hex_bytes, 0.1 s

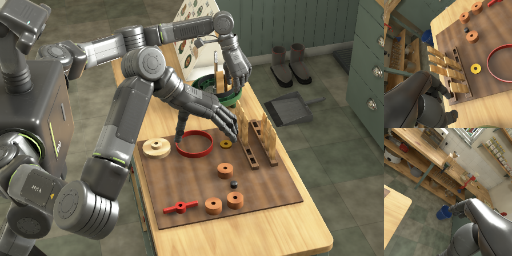R -5 843 1052, 7 100 -6, 100 -7 6, 96, tips 15 -12 123, 21 106 124, 4 106 125, -13 107 122, -28 104 102. L 92 1183 1736, -4 97 26, -49 -25 84, 13, tips 15 -27 125, 15 -67 126, 6 -43 74, -10 -41 66, -21 -40 59. Base. Camera 1357, -2 62 79, 100 4 0

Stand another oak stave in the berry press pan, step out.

8008008008008008000008008008008008008008008008008008008008008008007F47D07FE81F74B98DDDA800800800800800800800800800800800800800800800800800800
